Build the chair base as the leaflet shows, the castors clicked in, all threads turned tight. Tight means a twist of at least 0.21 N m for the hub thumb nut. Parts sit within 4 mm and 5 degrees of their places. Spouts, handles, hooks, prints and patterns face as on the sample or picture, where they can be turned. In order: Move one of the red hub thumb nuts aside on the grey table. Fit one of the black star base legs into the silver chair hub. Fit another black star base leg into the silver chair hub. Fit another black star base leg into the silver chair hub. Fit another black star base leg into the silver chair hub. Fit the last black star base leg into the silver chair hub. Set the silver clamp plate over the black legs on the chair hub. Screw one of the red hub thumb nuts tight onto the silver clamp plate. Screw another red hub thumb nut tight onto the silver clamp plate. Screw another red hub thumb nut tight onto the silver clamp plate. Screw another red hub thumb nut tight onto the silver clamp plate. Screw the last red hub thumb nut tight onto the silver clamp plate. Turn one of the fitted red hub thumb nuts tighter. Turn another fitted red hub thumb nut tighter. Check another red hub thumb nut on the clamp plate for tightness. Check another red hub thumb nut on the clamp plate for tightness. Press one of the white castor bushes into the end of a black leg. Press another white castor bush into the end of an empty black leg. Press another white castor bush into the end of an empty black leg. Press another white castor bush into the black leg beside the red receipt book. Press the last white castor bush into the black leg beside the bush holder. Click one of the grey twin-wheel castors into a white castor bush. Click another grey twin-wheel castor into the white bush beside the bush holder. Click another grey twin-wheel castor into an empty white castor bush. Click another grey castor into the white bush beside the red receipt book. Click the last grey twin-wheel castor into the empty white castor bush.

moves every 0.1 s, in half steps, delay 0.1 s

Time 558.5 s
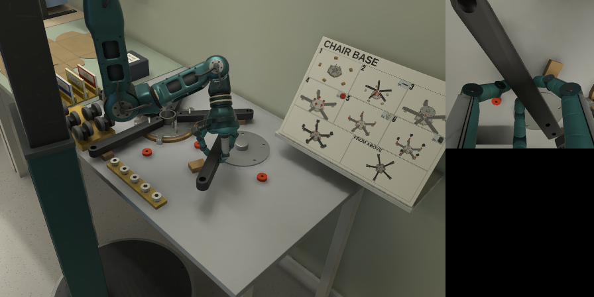C538 R505686484500600499470501596036t500477650i529517653m480511650e441644480

R453500572502462502500
R456500569500462502500
R458500567500464502500
R457500565502464502500
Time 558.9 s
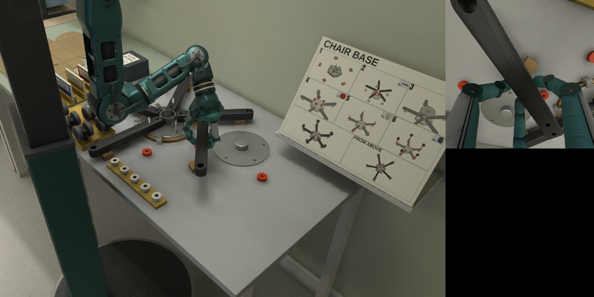C538 R495686499499600498445501584036t500477650i529517653m480511650e434644476

R459500563502462502500
R460500560502462502500
R462500558500464502500
R467502553500468500500
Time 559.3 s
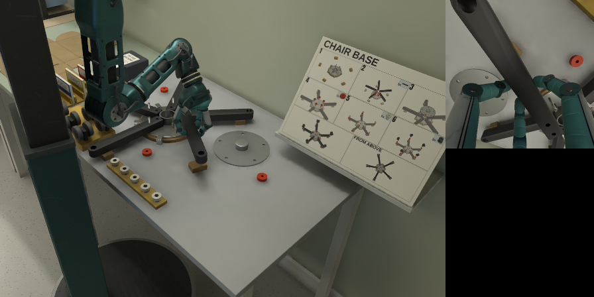C538 R486686511499600499424500566036t500477650i529517653m480511650e434644473

R478512538502478500500
R486520522502488502500
R494514508
hold
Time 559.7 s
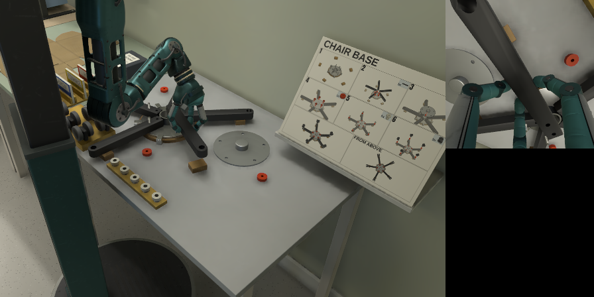C538 R482689518499600499416500554036t500477650i529517653m480511650e436644472

hold
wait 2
R502506502498498502500
R502512502
R500516502498500502500
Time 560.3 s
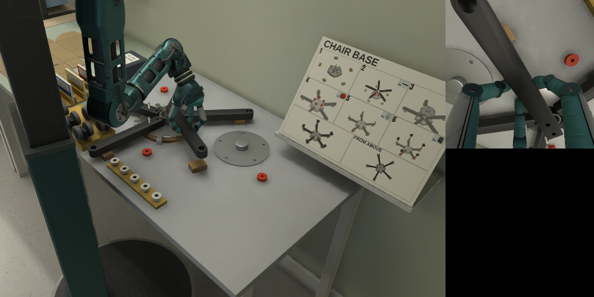C538 R482689518498600499416499554036t500477650i529517653m480511650e436644472

R500520500498500502500
R500522500
R500522500
R500520500
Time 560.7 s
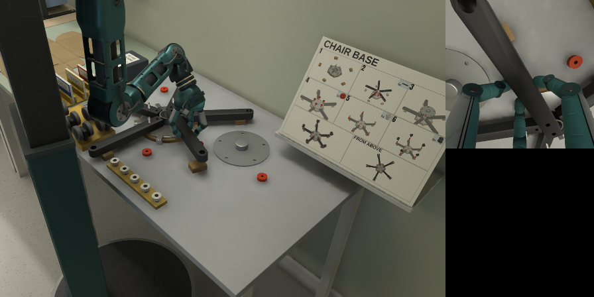C538 R482694519497600498416499553036t500477650i529517653m480511650e436644473

R500516500
R500510500
hold
hold
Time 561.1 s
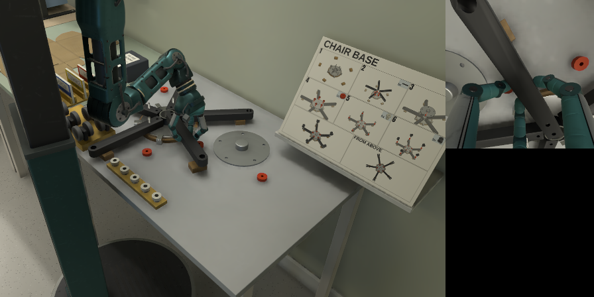C538 R482698519497600498415499553036t500477650i529517653m480511650e436644472

hold
R500506500
R500514500
R500520500
R500522500
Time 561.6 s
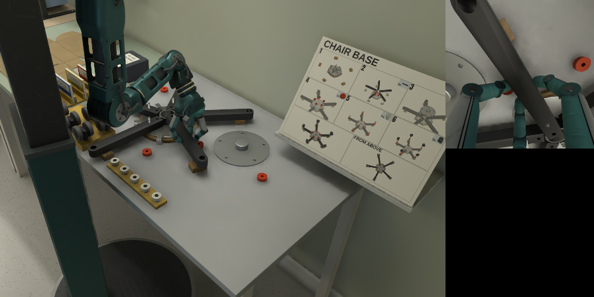C538 R482699519497600498415499553036t500477650i529517653m480511650e436644472

R500520498
R500514500
R500506500
hold
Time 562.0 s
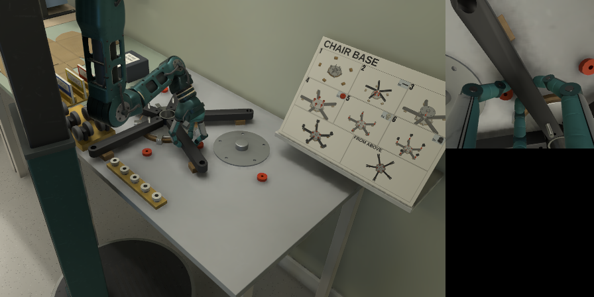C538 R482704519497600498416499554036t500477650i529517653m480511650e436644472

R500500500
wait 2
Rt500502499i486492495m504498498
Rt500494501i494497498m496502501
Rt500489502i499500500m491505503
Rt500489502i500500499m490506503
Rt500492501i500500499m491505502
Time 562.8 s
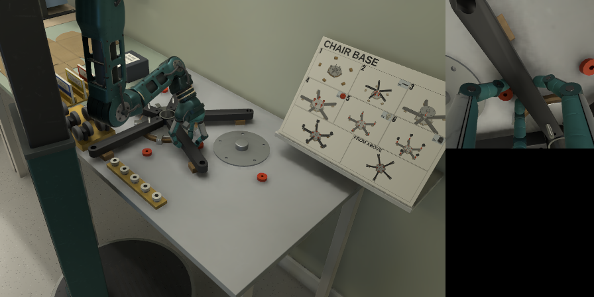C538 R482704519497600498416499553043t500472651i530517653m477513651e436644472

Rt500497501i501500500m496502501
Rt500500501m499501500
R500498500t500501500i500500501
R500486500m501499499
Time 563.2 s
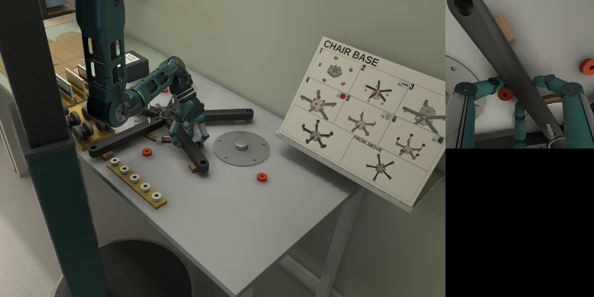C538 R482704519497600498416499553054t500465653i530518652m469518653e436644472

R502470500
R511452502500502500500
R526442504500506500500
R558458510502512498500
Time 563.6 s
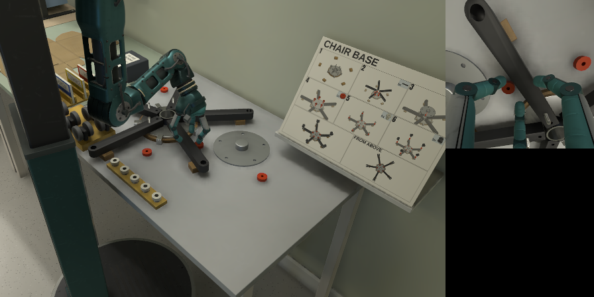C538 R483696519497600498416499554052t500465653i530517653m471517652e436644473

R587482511502516498500
R602496514500516498500
R604500514500514498500
R604500514502512498500
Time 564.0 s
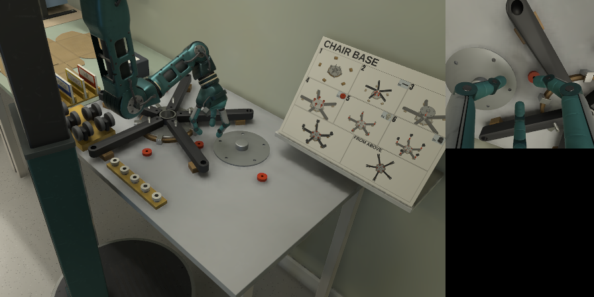C538 R501692521498600499422499563052t500465653i530517653m471517652e443644483

R599502513501508496500
R585514512501506496500
R568530509
R541536507502502498500
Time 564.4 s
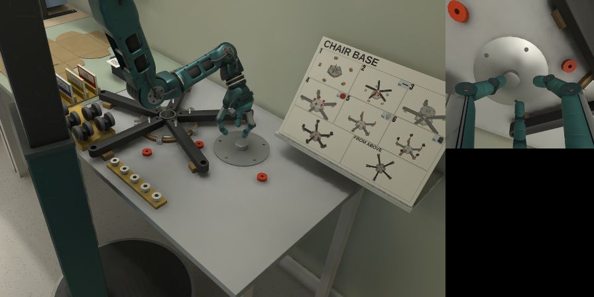C538 R521694524499600500426499568052t500465653i530517653m471517652e456642494

R515532503
R502518500500502498500
hold
hold
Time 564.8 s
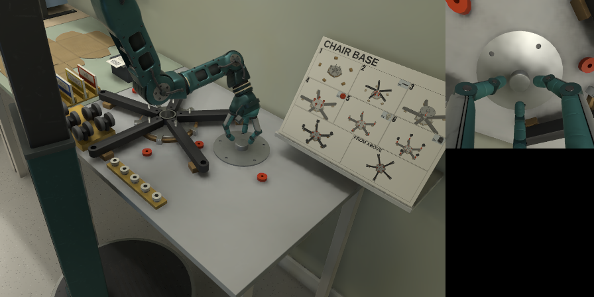C538 R525700524500600500427500568052t500465653i530517653m471517652e460640496

hold
R500500500500494500500
R500504500500490500500
R498522500500488500500
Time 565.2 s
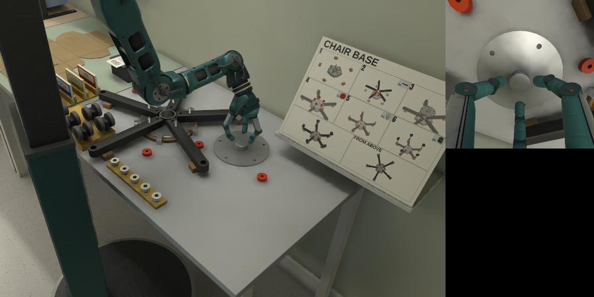C538 R525700525500600500425500566052t500465653i530517653m471517652e460640496

R498540500500490500500
R500542500500494500500
R502532500
R500518500
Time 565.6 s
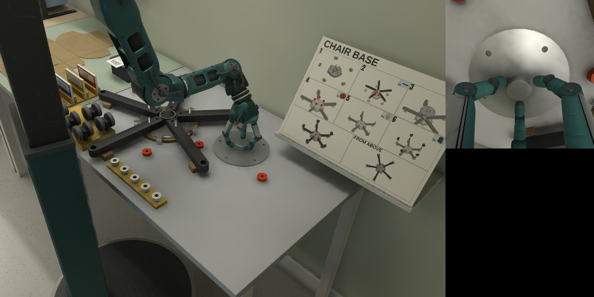C538 R525707525500600500422500562052t500465653i530517653m471517652e459641495

hold
hold
Rt500506500i495497500m504498501
R500502500t500512500i490494500m509495501
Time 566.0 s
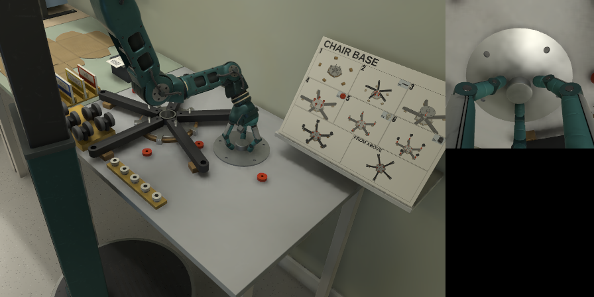C538 R525708524500600500422500562052t500466653i529517653m471517652e460641495

Rt500512500i489494500m510494500
Rt500504500
Rt500510495i488493494m511493494
Rt500520489i476486485m523487486
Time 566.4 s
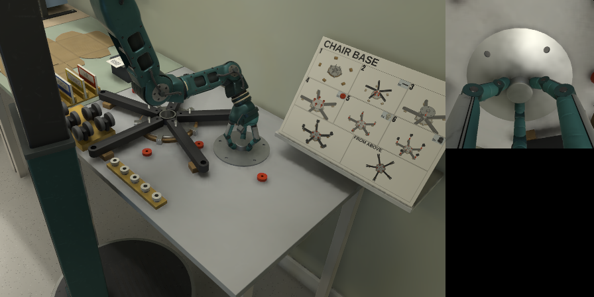C538 R525708524500600500422500562039t500472654i524514654m476514654e460640495

Rt500528485i468482478m532482478
Rt500527486m531482480
Rt500526487i470482480m530483481
hold
Ri470482480
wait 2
R500490500
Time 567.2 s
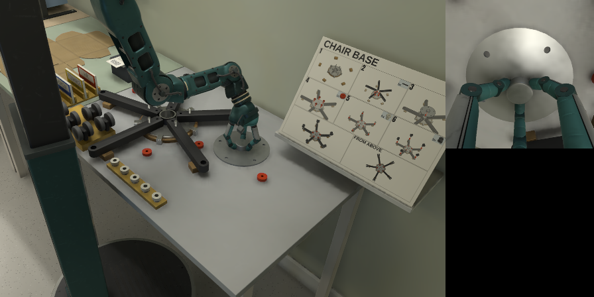C538 R525709524500600500422500562036t500473652i522513652m477513652e460641495

R500478500
R502460502
R500448500
R495442503
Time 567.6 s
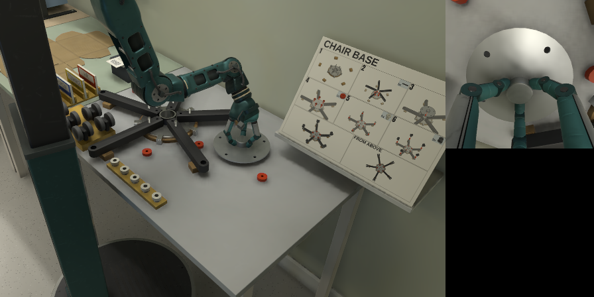C538 R525704525500600500422500562036t500473652i522513652m477513652e459641495

R489446505
R485464507
R483482508500498500500
R487478505
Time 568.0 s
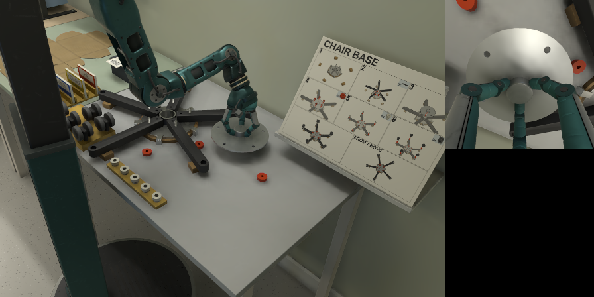C538 R522695526500600500422500562036t500473652i522513652m477513652e458641495

R487464505500496500500
R468458513500486500500
R442462525500474500500
R427476533500464500500
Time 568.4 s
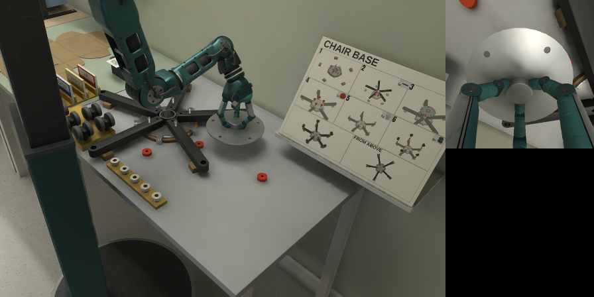C538 R517688528500600500417500556036t500473652i522513652m477513652e455642494

R422490534500460500500i470481480
R422498534500460502500i470481480
R425498533500460502500i470481480
R429498532500460502500i470481480
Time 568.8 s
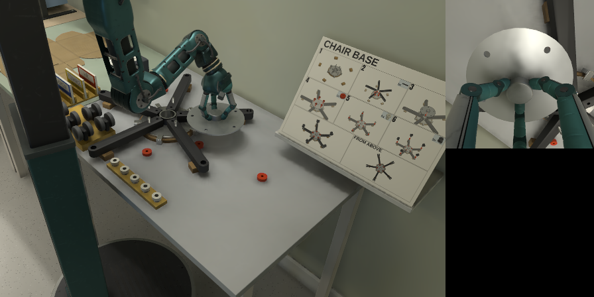C538 R500687535500600500405500530036t500473652i522513652m477513652e447643489

R429498532500460500500i470481480
R429498532500462500500i470481480
R431496530500462502500i470481480
R433496529502460502500i470481480
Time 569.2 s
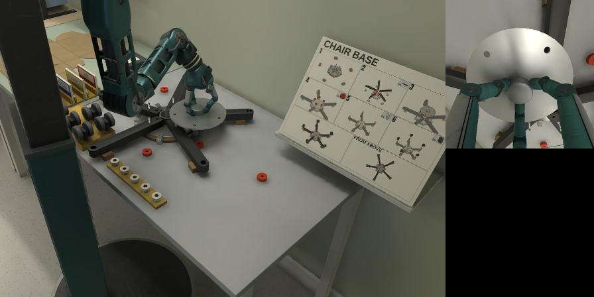C538 R485687542501600499400501501036t500473652i522513652m477513652e442644484

R435496529502460502500i470481480
R433498529500460502500i470481480m529482481
R435496531500460500500i470481480m529482481
R437498529500462500500i470481480m529482481
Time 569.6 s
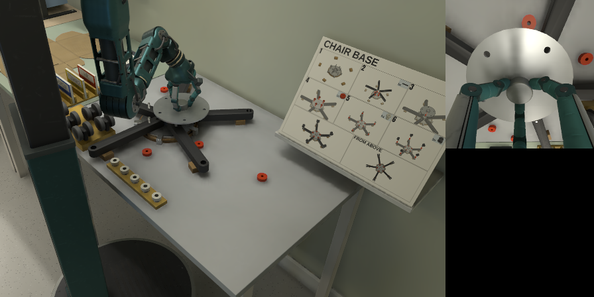C538 R471687549500600500404500471036t500473652i522513652m477513652e441644481

R442500525500466502500i470481480m529482481
R459510517500476502500i470481480m529482481
R477516509500486502500i470481480m529482481
R490512502i470480480m529482481
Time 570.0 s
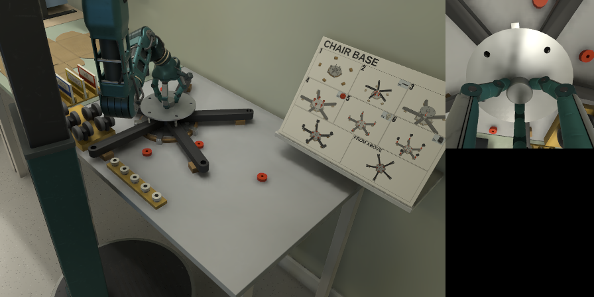C538 R461688554500600499413500451036t500473652i522513652m477513652e440644481

Ri470480480m529482481
Ri470480480m529482481
Ri471480480m529482481
Ri471480480m529482481
Ri471480480m529482481
Ri471480480m529482481
Ri471480480m529482481
R500498500i471480479m529482481
R500502500i471480479m529482481
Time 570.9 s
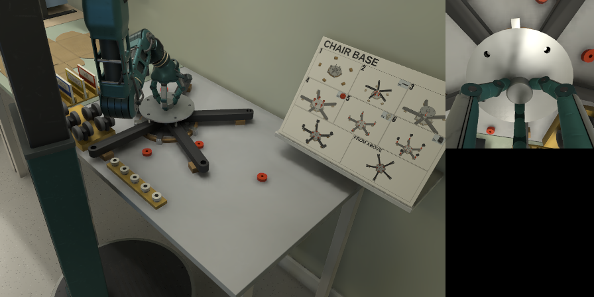C538 R460690554500600500413500450036t500473652i522513652m477513652e440644480

R502508500502500498500i471480479m529482481
R502510500i471480480m529482481
R500508498i471480480m529482481
Ri471480480m529482481
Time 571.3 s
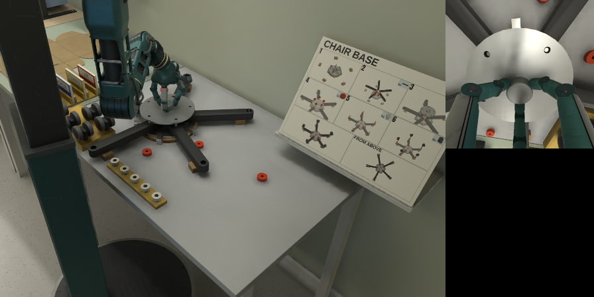C538 R460692554501600500413501450036t500473652i522513652m477513652e440644480

Ri471480480m529482481
R500496500i471480480m529482481
Ri471480479m529482481
R500498500i471480479m529482481
R500506500i471480480m529482481
R500514500i471480480m529482481
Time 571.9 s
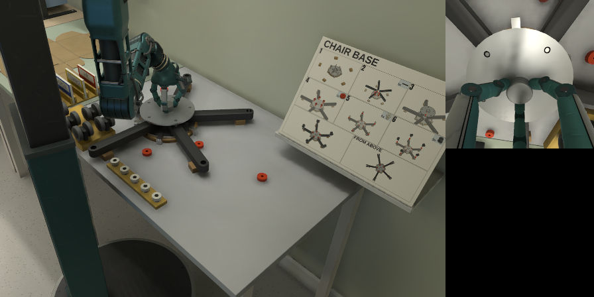C538 R460693554501600500413501450036t500473652i522513652m477513652e440644480

R500518500i471479479m529482481
R500516500i471479479m529482481
Ri471479479m529482481
Ri471479479m529482481
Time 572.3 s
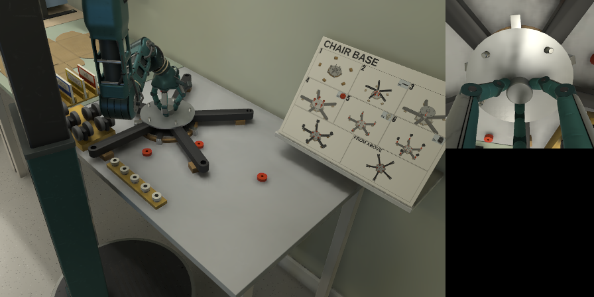C538 R460697554501600500413501450036t500473652i522513652m477513652e440644479

Ri471479480m529482481
Ri471479480m529482481
R500502498t500520491i477484486m523486487
Rt500507498i492494497m508495497
Rt500499500i501500500m499500500
R500502500t500499500
Rt500499500i501501500m499501500
